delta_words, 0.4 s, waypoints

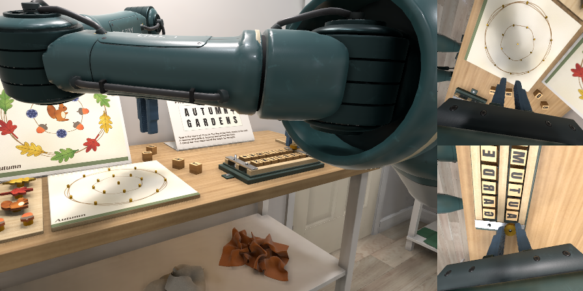R 214 182 765, 0 100 -1, -77 0 64, 23. L -149 116 605, 2 100 1, -74 1 67, 18. Base. Camera 234, 0 25 97, 100 -2 0

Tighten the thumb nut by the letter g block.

R right 1 tipaway 0 open 15 L right 0 B500500500
